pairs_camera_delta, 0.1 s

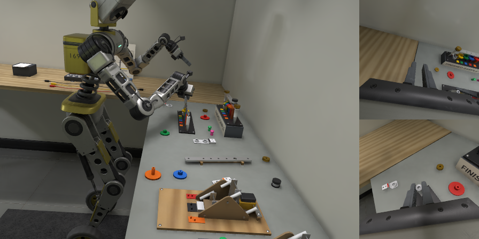R 37 -128 1488, 20 35 91, 93 22 -29, 15. L 58 -347 1637, 72 63 30, 6 38 -92, 17. Base. Camera 535, 10 -92 -37

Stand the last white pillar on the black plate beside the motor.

R: position x=-2 y=+16 z=+7 rotation rx=-0.1 ry=+0.0 rz=+0.0 grip=-15 | L: position x=+0 y=+0 z=+0 | base forward=+0 left=+0 turn_left=+0.0
